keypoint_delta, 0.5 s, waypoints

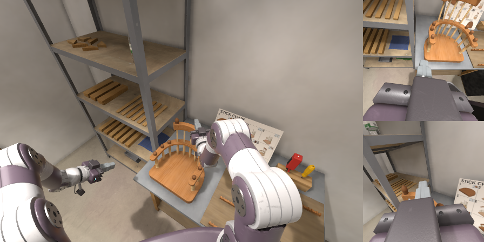R 77 579 601, -16 0 99, 99 0 16, 0. L -338 700 425, 53 57 63, 75 3 -66, 0. Base. Camera 1773, 0 69 73, 100 0 0

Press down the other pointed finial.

R527530478515499502515499500 L500500500500500500500500500 B500500500
